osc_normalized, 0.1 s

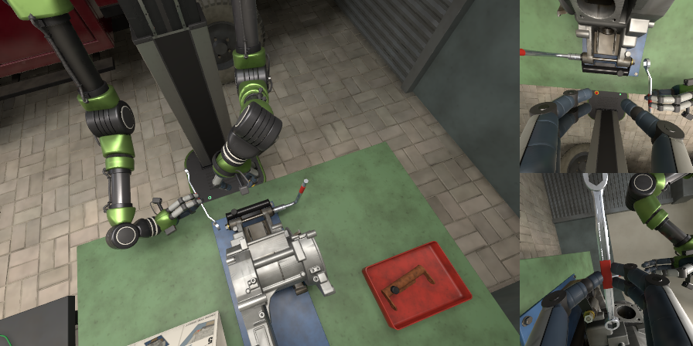R 444 -90 921, -21 97 6, 8 -5 100, 8, tips 0 -12 144, 12 13 145, -12 13 146. L 492 50 1054, 0 0 -100, -1 -100 0, 40, tips 0 29 146, 12 -28 147, -12 -28 147. Base. Camera 784 42 1682, -43 10 -90, 33 94 -5

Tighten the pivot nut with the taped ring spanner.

[0.016, 0.026, 0.012, -0.013, 0.087, -0.069, 1.00, 0.000, 0.000, 0.000, 0.000, 0.000, 0.000, 0.000, 0.000, 0.000, 0.000, 0.000, 0.000, 0.000, 0.000, 0.000, 0.37, 0.000, 0.000, 0.000, 0.000, 0.000, 0.000, 0.000, 0.000, 0.000, 0.000, 0.000, 0.000]
